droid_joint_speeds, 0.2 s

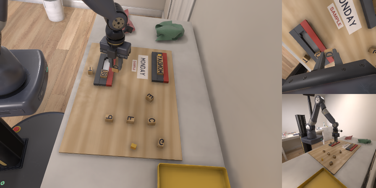R joints -12 39 101 0 39 -52, 454 87 76, 1 0 -100, 90 -43 1, 27. Torso joints 521. Camera 414 -495 647, 17 59 -79, 98 -15 10

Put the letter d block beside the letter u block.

[-0.36, -0.14, 0.38, 0.01, -0.24, -0.51, 0.83, 0.000]
